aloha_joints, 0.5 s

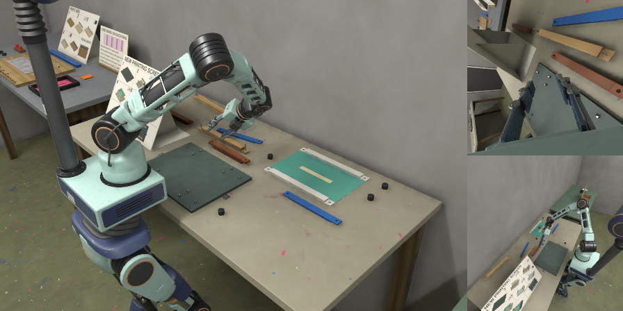R joints 59 49 53 113 11 49 -61, 446 68 127, -4 75 -66, 61 -50 -61, 50. Torso joints 390. Base. Camera -432 -1036 879, 56 65 -52, 74 -67 -4
[1.034, 0.863, 0.924, 1.966, 0.197, 0.858, -1.057, 0.37, 0.390, 0.000, 0.000, 0.000]

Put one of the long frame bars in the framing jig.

[0.872, 0.916, 0.940, 1.866, 0.050, 0.790, -1.196, 0.37, 0.391, 0.000, 0.000, 0.000]
